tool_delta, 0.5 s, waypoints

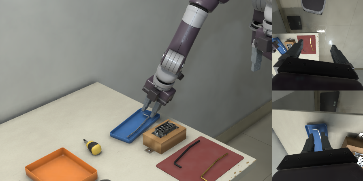R 29 805 1338, -32 92 22, 77 39 -51, 26. L 361 569 1133, 0 100 0, 54 0 -84, 94. Camera 849, -1 48 88, 100 2 0

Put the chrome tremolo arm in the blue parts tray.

R500481431500500500529 L500500500500500500500
